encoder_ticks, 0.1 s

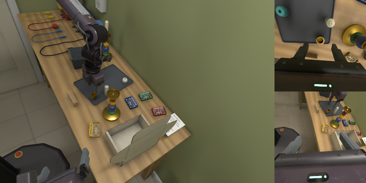R joints -14 46 3 105 -76 10 162, 354 -191 211, 10 82 -57, 91 16 38, 110. L joints 64 39 -99 85 -63 -18 -17, 448 192 89, 0 1 -100, 49 -87 -1, 66. Torso joints 930. Base. Camera 434 -367 713, 27 61 -74, 96 -22 17
1884,2576,2081,3241,1185,2163,3893,110,2777,2486,926,3011,1330,1845,1852,66,930,0,0,2048

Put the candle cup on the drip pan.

1885,2576,2081,3241,1185,2163,3893,110,2767,2483,922,3000,1348,1841,1841,42,930,0,0,2048
